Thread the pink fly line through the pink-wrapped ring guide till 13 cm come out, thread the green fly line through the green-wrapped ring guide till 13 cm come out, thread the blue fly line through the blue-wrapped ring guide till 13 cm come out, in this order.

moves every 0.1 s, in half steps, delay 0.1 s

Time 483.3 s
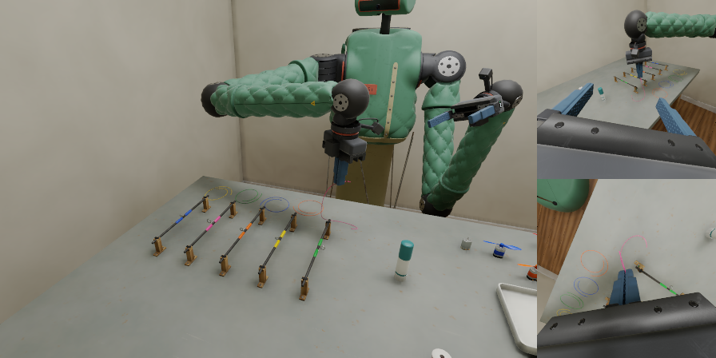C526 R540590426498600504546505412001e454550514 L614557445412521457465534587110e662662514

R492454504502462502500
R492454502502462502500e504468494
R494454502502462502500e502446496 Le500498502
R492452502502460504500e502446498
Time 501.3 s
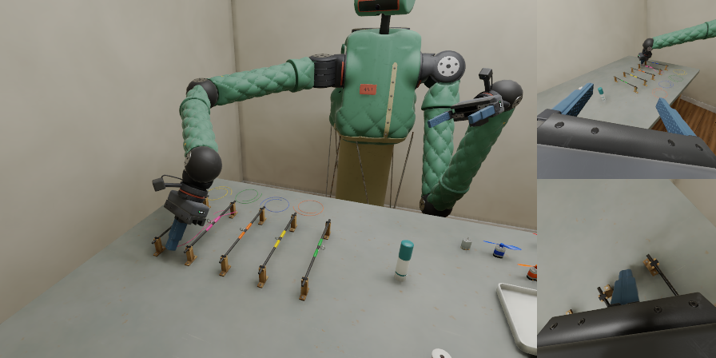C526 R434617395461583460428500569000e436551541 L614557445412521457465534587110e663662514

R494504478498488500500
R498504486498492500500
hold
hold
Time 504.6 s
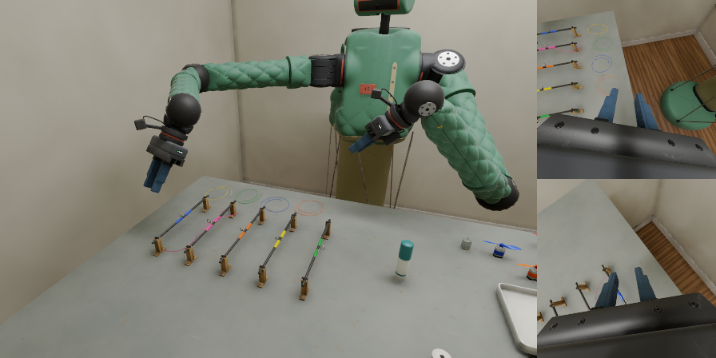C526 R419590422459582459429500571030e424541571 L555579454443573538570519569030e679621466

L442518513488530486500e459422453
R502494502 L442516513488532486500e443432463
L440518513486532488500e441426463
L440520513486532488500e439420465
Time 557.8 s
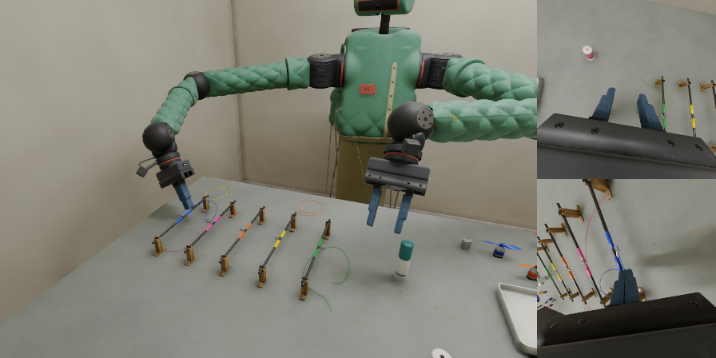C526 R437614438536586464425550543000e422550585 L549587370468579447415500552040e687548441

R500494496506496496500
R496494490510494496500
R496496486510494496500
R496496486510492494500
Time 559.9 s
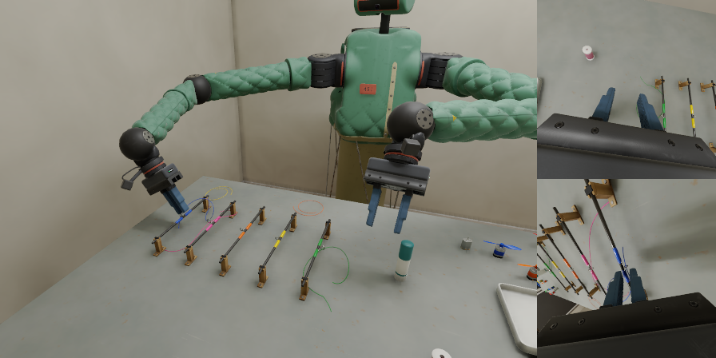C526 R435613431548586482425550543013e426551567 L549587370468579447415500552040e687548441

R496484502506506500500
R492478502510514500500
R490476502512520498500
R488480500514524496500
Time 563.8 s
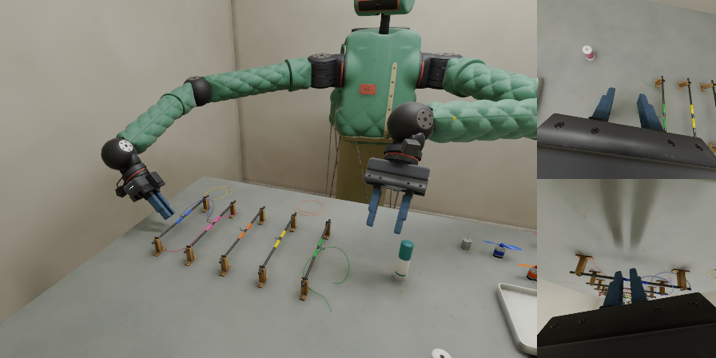C526 R426614428560575472510528596013e426552566 L549587370468579447415500552040e687549441

R508488518494466518500
R508490518494468518500e507492472
R508492518492468518500
R508490518492468516500
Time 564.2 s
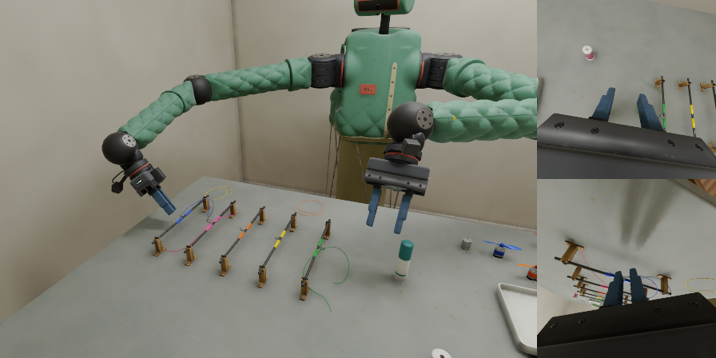C526 R427613432555582483484531594013e426550565 L549587370468579447415500552040e687548441

R508492518490468516500
R508490516490470514500
R508490518488470514500
R508488518486468512500
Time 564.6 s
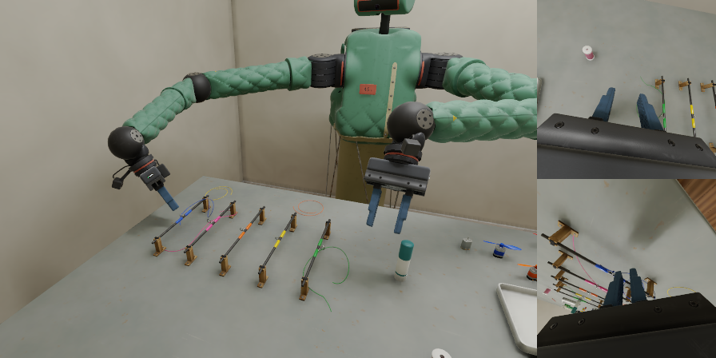C526 R428612435548587489459534585013e426549566 L549587370468579447415500552040e687548441

R508488518486468512500
R508490518486470510500e502500496
R510494516484468510500e500498496
R512500516484468510500
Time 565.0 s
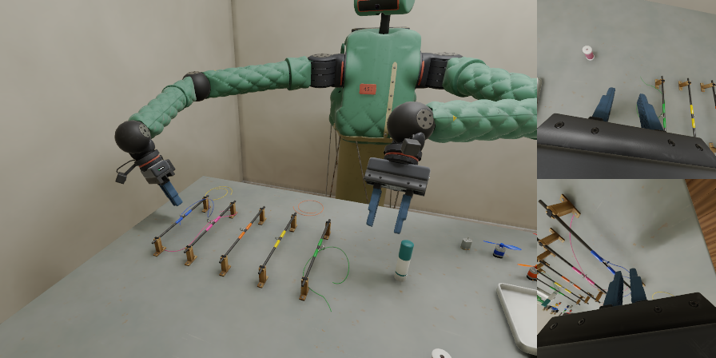C526 R429610439543590490438537569013e425548570 L549587370468579447415500552040e687548441

R516510512484470508500
R520510508484472506500
R518518508488478504500
R516516506494486502500
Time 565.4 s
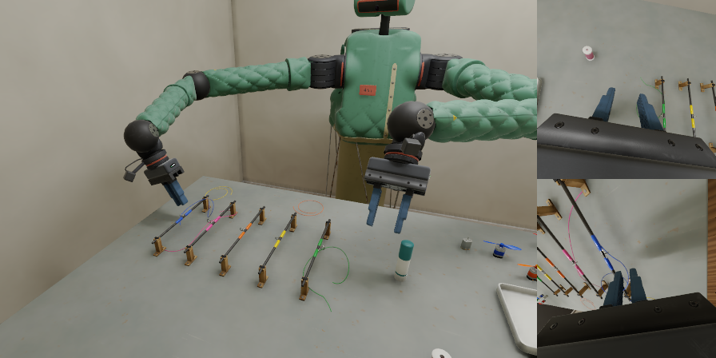C526 R432613441540591489422540549013e424548574 L549587370468579447415500552040e687549441

R512514502496494500500
R510510498498498500500
R506506500
hold
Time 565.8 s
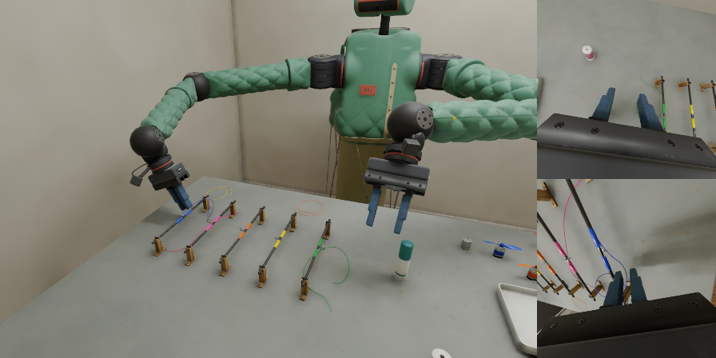C526 R434616441540591488419541542013e424549574 L549587370468579447415500552040e687549441

hold
hold
R504496502500500500497
R504496502500500500496
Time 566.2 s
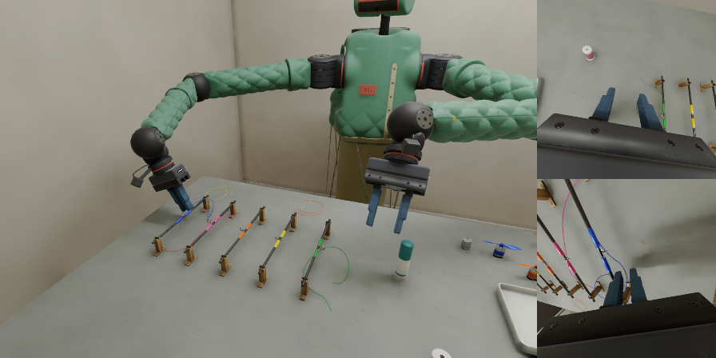C526 R435617441540591488419541542013e424550574 L549587370468579447415500552040e687549441

hold
R502496500500500500497
hold
R502496502
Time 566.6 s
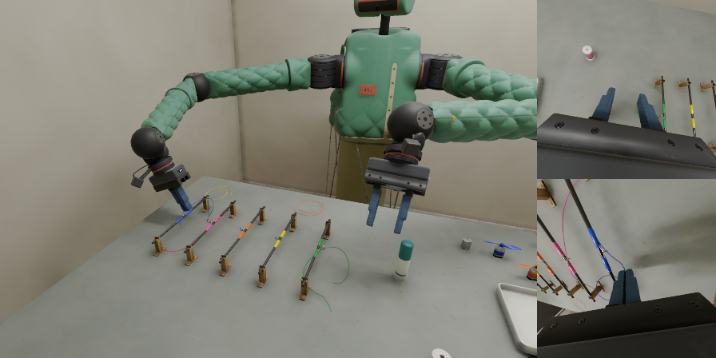C526 R435617441540591489419541542002e424550574 L549587370468579447415500552040e687549441

R502494502
R502492498
R502492492498500498500
R500492488
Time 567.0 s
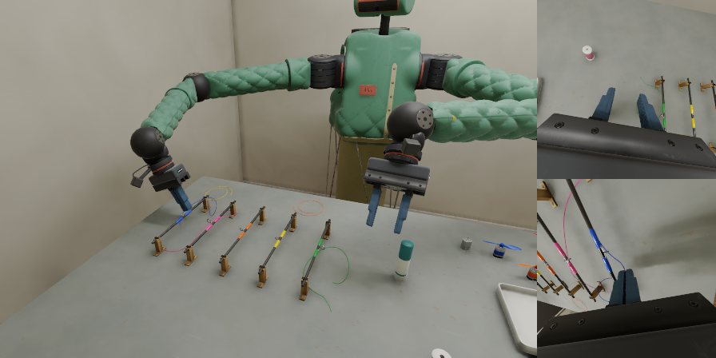C526 R435617440540591488419541542002e424550573 L549587370468579447415500552040e687549441

R500492488498500496500
R500490486496500496500
R502490488
R502490488498500498500
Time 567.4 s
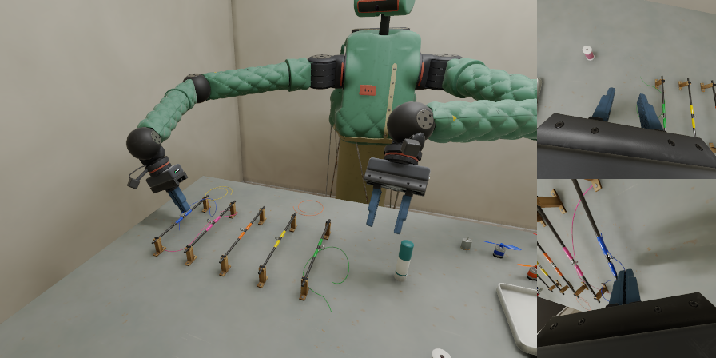C526 R434616437542590486420544541002e424550571 L549587370468579447415500552040e687549441

R502490488
R502492488498500498500
R504492486498500498500e509500466
R502492488498500498500e509502468
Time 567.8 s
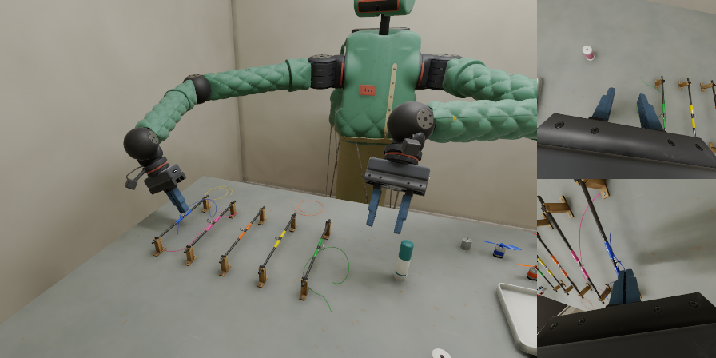C526 R434615434544589486421546541002e425551569 L549587370468579447415500552040e687549441

R502490490
R502494494
hold
hold
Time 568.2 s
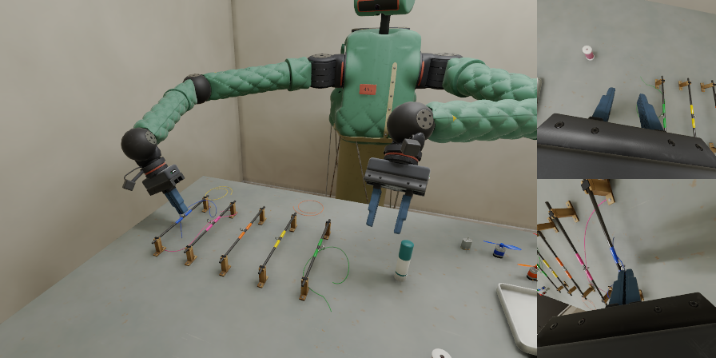C526 R434614432544588485421546540002e426550567 L549587370468579447415500552040e687549441

hold
hold
R502496500498500498512
R500496500
hold
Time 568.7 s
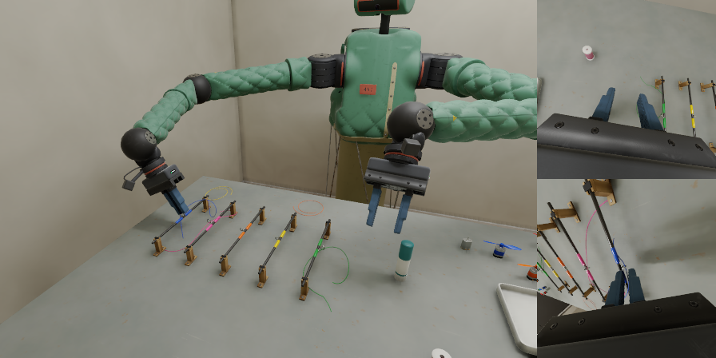C526 R434614432545588484422547540014e426550567 L549587370468579447415500552040e687548441

R502494500
R502490500
R500482500
R496474498
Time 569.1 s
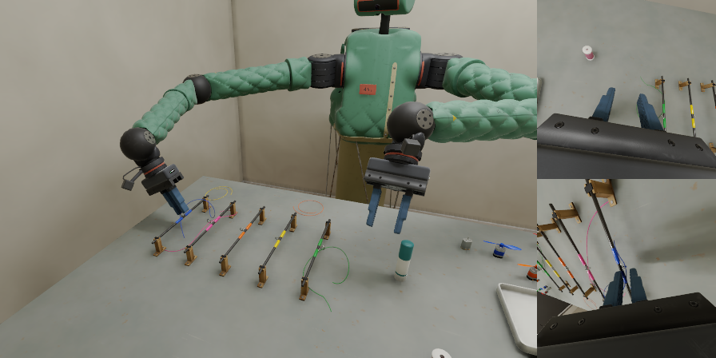C526 R434613432545588484422548540014e426550566 L549587370468579447415500552040e687548441

R494472498
R496476498
R500482500
R502490500
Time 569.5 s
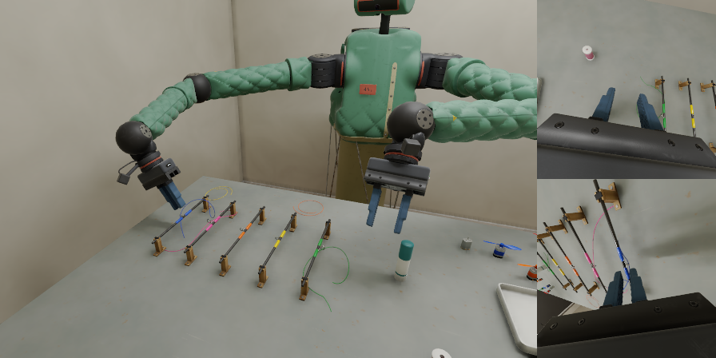C526 R433609431545588484422548540014e426549566 L549587370468579447415500552040e687548441

hold
R502496502
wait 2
R502496500500506502500
R502494498500512502500
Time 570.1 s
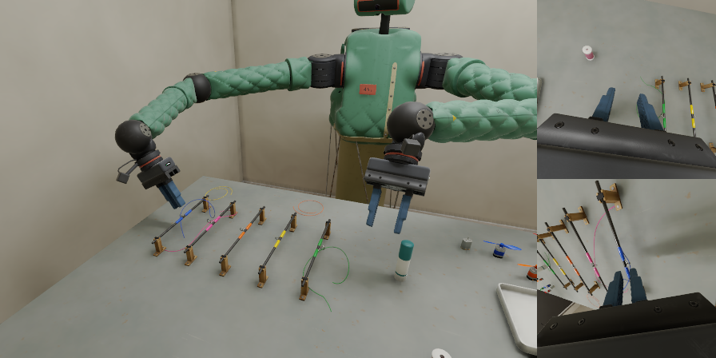C526 R433608431545588484422548540014e426549566 L549587370468579447415500552040e687548441

R504494494498522504500
R504494492498530508500e500494498
R506494490498534510500
R504490490498534510500
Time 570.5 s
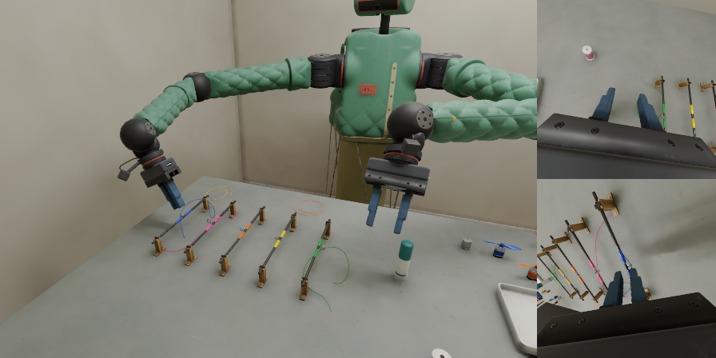C526 R433608429540589478427545551014e425548569 L549587370468579447415500552040e687548441

R504494490500536510500
R504494488500536510500
R504492488500536510500
R504492488502536510500
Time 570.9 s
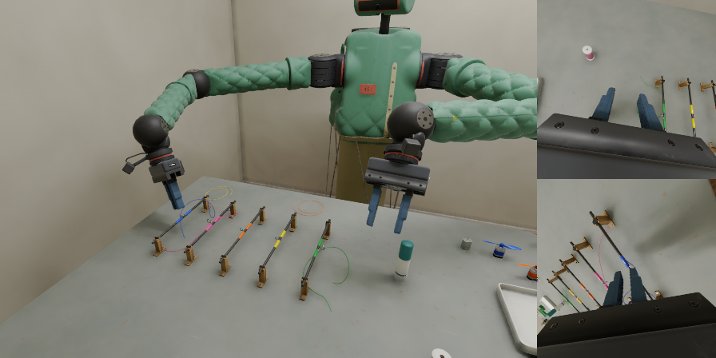C526 R433607427526591469439541568014e424546571 L549587370468579447415500552040e687548441

R504492490502536510500e505492474
R506494490502536510500e506488476
R506492490502536510500
R506494490504534508500
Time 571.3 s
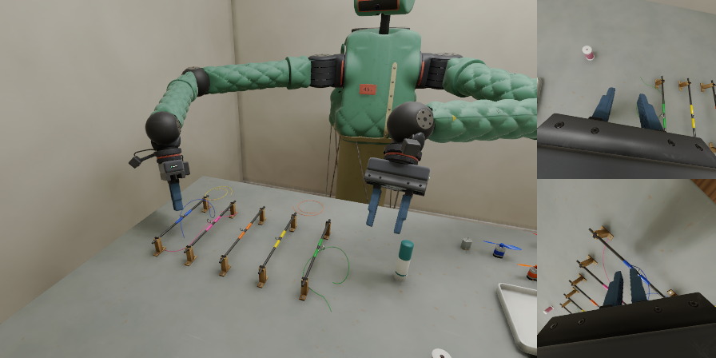C526 R434607424511593465457536583014e424543571 L549587370468579447415500552040e687549441

R506494490504534508500
R506498490504536510500
R508498492506536510500
R512500494506536508500
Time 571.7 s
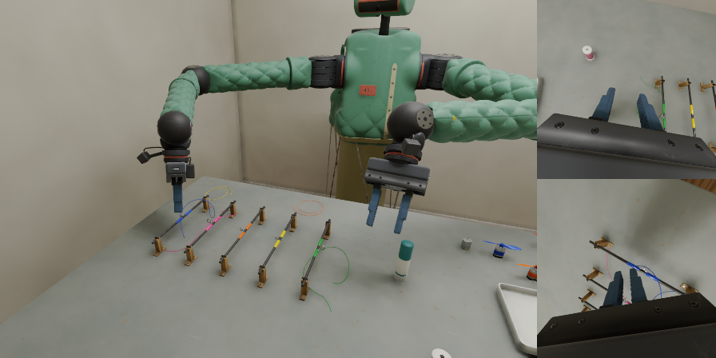C526 R434607422496594467478531592014e425542567 L549587370468579447415500552040e687549441

R514500494506536508500
R512500494506536508500
R512500494508536508500
R512502494508536508500e521498442
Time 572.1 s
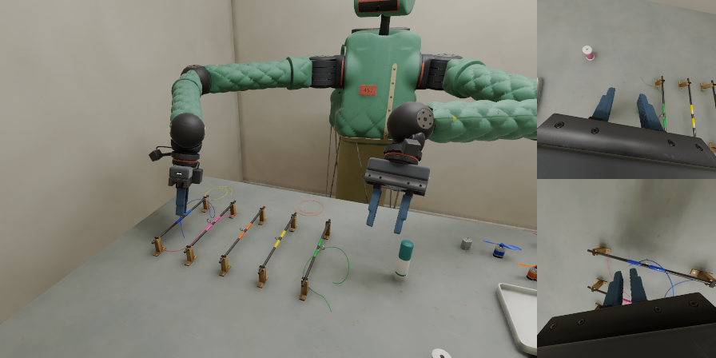C526 R436607420483595474501527596014e427541560 L549587370468579447415500552040e687549441

R512502494508534506500e523498440
R512502494508536506500e525498439
R512502496510536506500
R510500494510534504500
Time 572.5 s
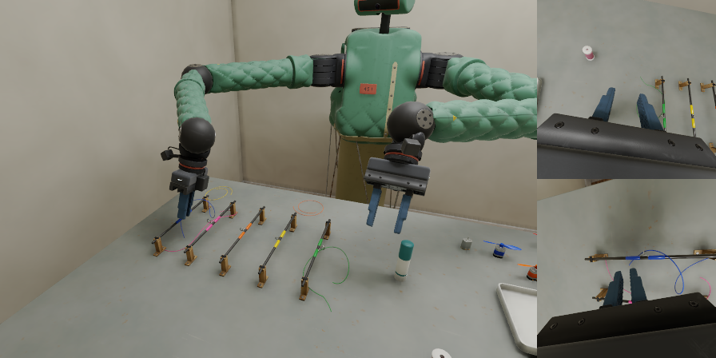C526 R438609418474595486526521594014e431539551 L549587370468579447415500552040e687548441

R508506496510534504500
R504514500508532504500
R498522502508530504500
R492528504508526502500
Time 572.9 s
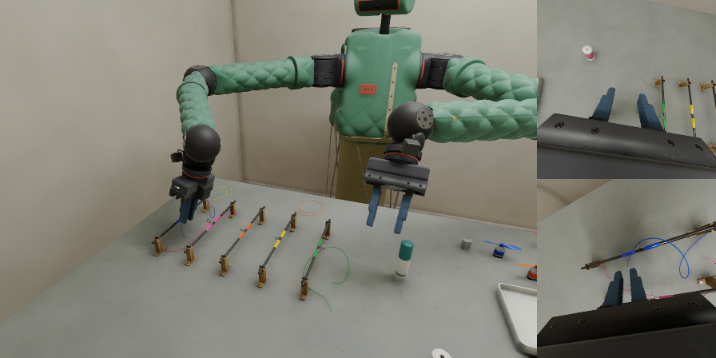C526 R440611417469595499548516586014e435540542 L549587370468579447415500552040e687548441

R492528506508524502500
R492526506506520502500e521518462
R494522504502512502500e517514468
R494516504500506500500
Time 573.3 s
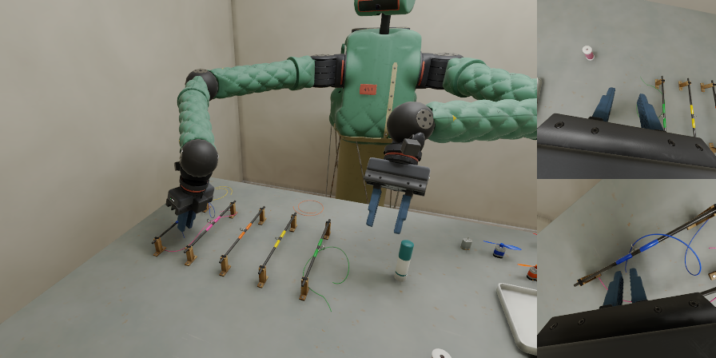C526 R438618418469594510562512577014e438543537 L549587370468579447415500552040e687548441

R496510504
R498508504
R498506504
R500504502
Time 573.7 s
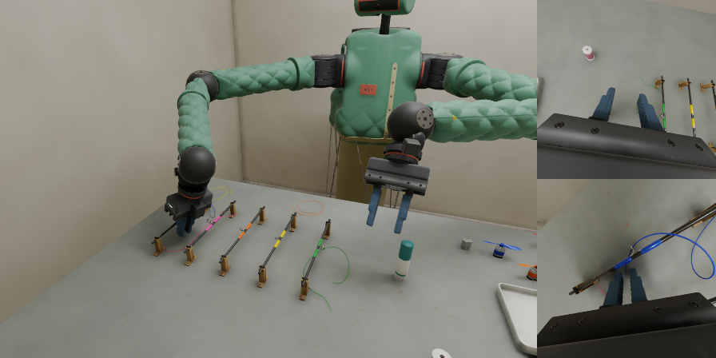C526 R436621418469595511564512575014e438544537 L549587370468579447415500552040e687548441

hold
R502496502
hold
hold
R502494502500500500497
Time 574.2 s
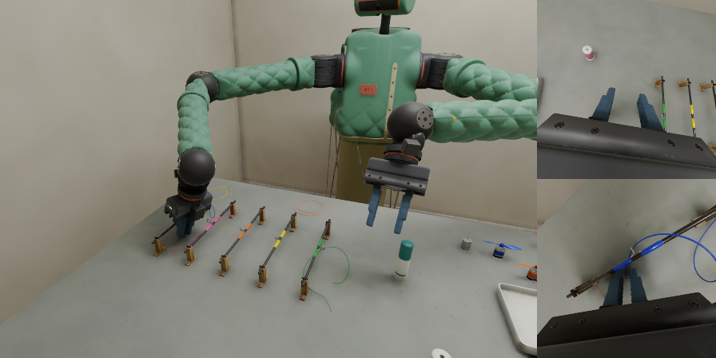C526 R436622418469594511564512575014e438544537 L549587370468579447415500552040e687548441

R502496502500500500496
hold
hold
R502494500500500502497
hold
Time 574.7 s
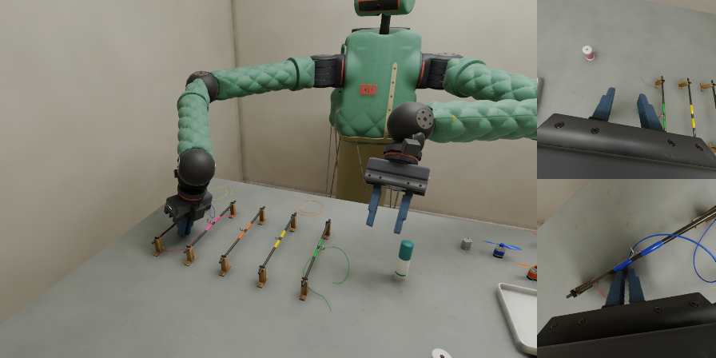C526 R436622418469595511564512576009e438544537 L549587370468579447415500552040e687548441

R504496502500500500497
hold
R502496502
hold
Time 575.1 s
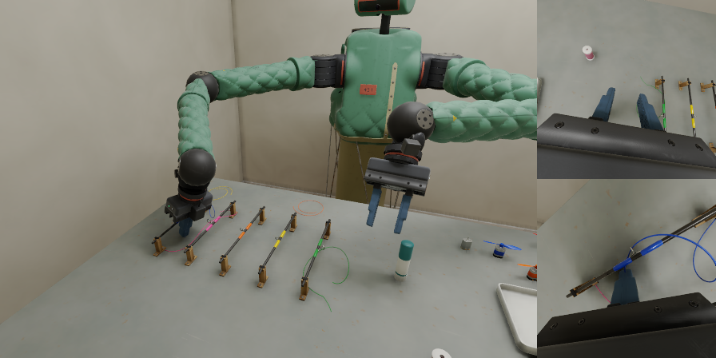C526 R436622418469594511564512576000e438544537 L549587370468579447415500552040e687548441

hold
R502494500
R502494496
R504494490500500498500
R506494488502502498500
R508492484502502498500
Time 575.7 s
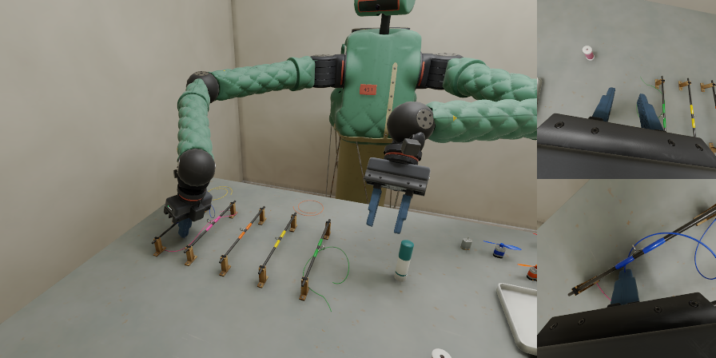C526 R436622417470595511565512575000e438544536 L549587370468579447415500552040e687548441

R508492482502500498500
R506492482500500496500
R504492480500502496500
R502492476500502496500
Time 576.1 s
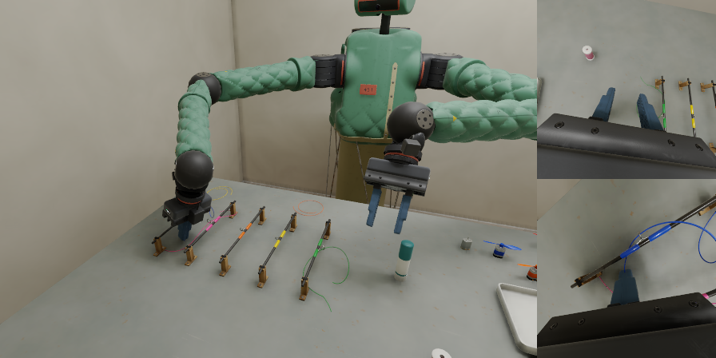C526 R437621413472595513565509575000e441545532 L549587370468579447415500552040e687548441

R501492470502502496500
R497492466502504494500
R499492464500504492500e543510437
R495492464500504494500
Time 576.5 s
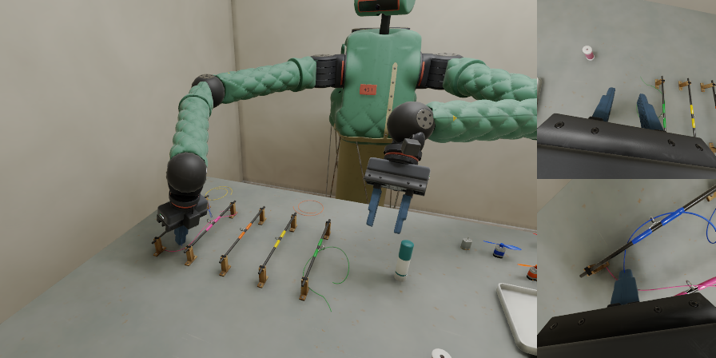C526 R437621407476596515567506574000e445546525 L549587370468579447415500552040e687548441

R497492464500504494500
R497494466500504494500
R497492468500504494500
R500492476500504496500
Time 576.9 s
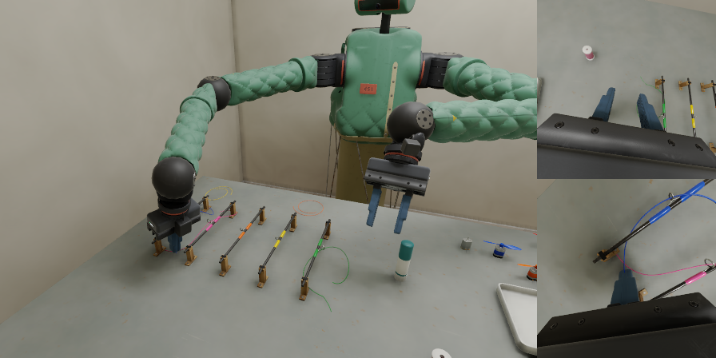C526 R435620399482597516570502572000e451546517 L549587370468579447415500552040e687548441

R500494486500502498500
hold
R502494500
hold
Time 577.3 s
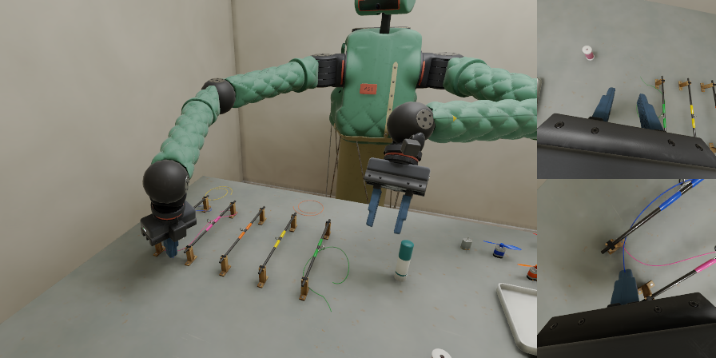C526 R435620395484597516571500570000e455547513 L549587370468579447415500552040e687548441

hold
R502496502500500500520
hold
hold
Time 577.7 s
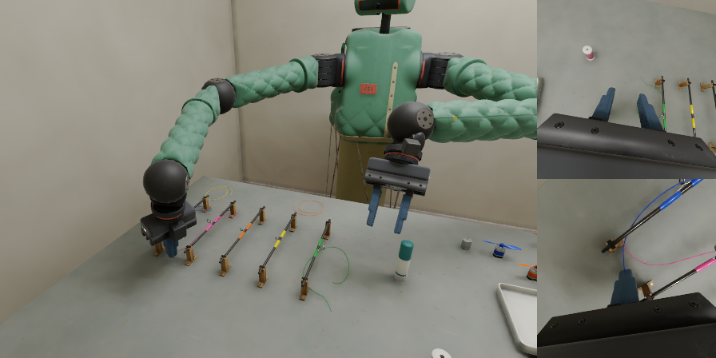C526 R435620395484597516571500571007e455547513 L549587370468579447415500552040e687548441

hold
hold
hold
R502494502
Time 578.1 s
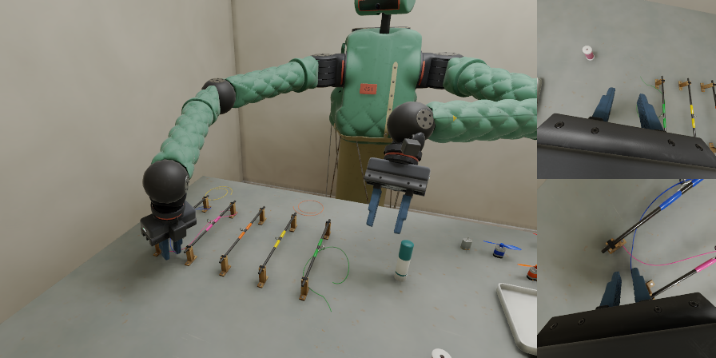C526 R435620395484597516571500571020e455547513 L549587370468579447415500552040e687548441

R502490500
R504482498
R504468498
R502452498500500500510
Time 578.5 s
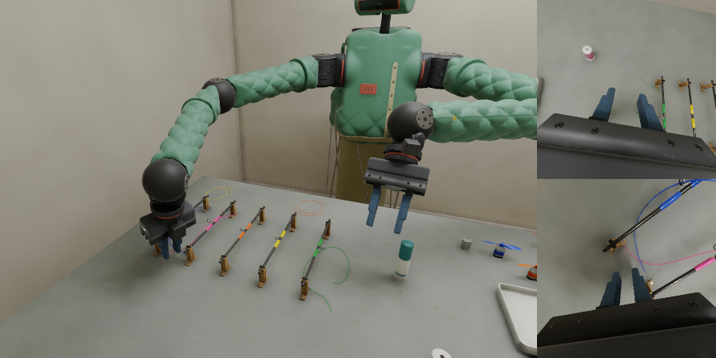C526 R435618394484597516571500571020e455546512 L549587370468579447415500552040e687548441

R498434504
R492424510e514474484
R482424520500494502500
R477432530500486502520
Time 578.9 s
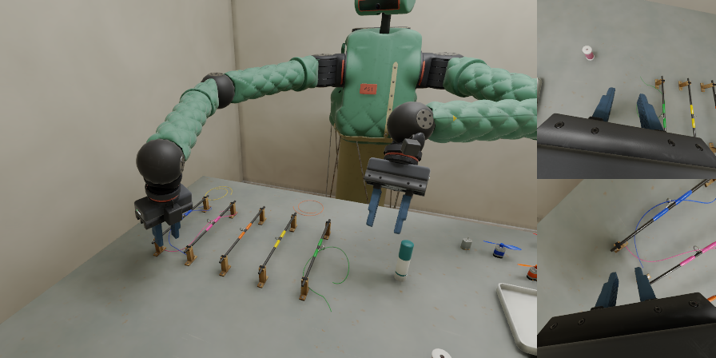C526 R434607395484597516571500571030e454541513 L549587370468579447415500552040e687548441

R467452543502476502500
R459468551504470502500
R455476555502466504500
R455478557502466504500e473492541
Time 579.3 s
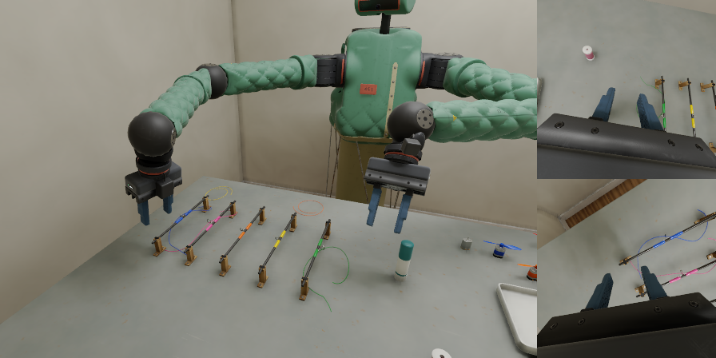C526 R427596403480597514559500581050e447536523 L549587370468579447415500552040e687548441

R453480559502464504500
R455478559502464504500
R455480559502464504500
R453478559502464504500
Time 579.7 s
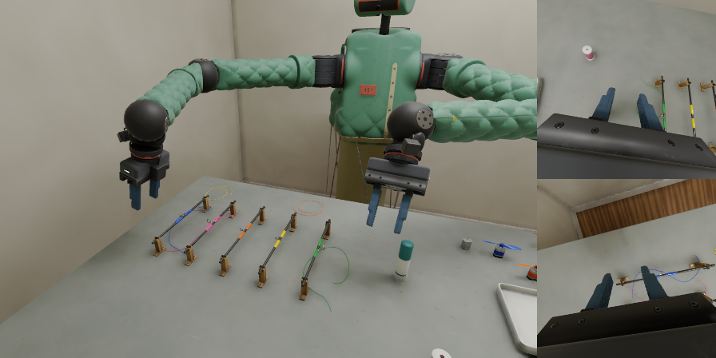C526 R417593414474596510536500593050e438533537 L549587370468579447415500552040e687549441

R457480555502466504500
R463482549500470502500
R475486537500478502500
R482490524500486502500e496500508
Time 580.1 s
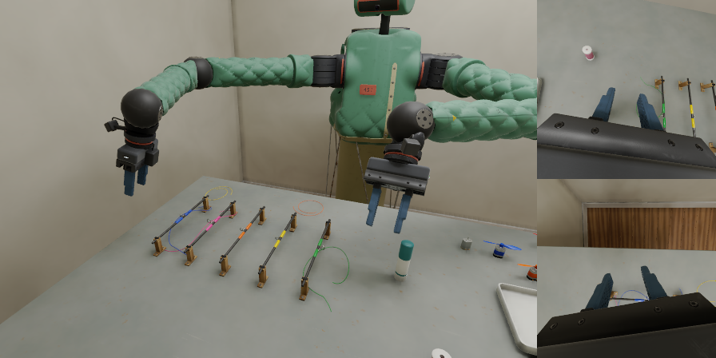C526 R407590425470595503512500599050e431533551 L549587370468579447415500552040e687549441

R494494510
hold
hold
hold
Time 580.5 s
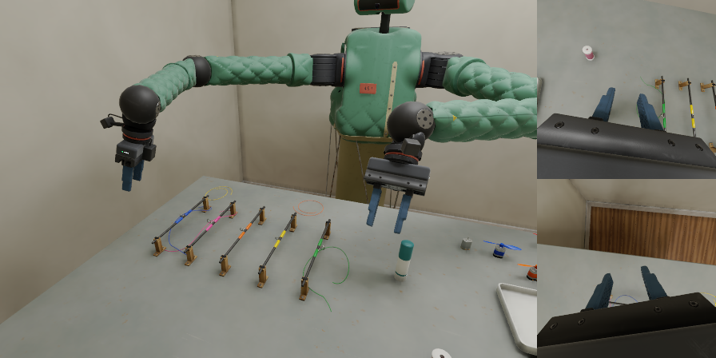C526 R404589428469595502506500600050e429532555 L549587370468579447415500552040e687548441

hold
hold
R502494502
hold
hold
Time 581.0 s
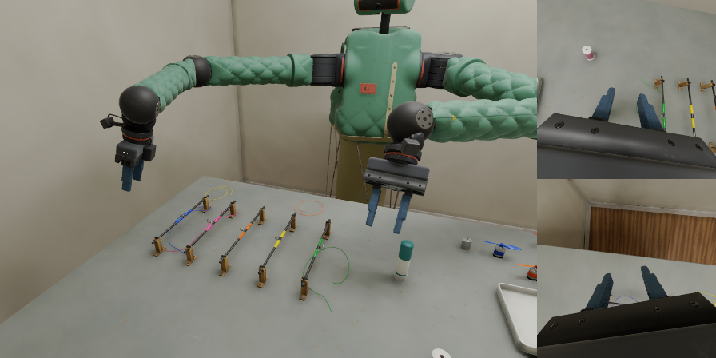C526 R404589428469595502506500600050e429532555 L549587370468579447415500552040e687548441

hold
hold
hold
hold
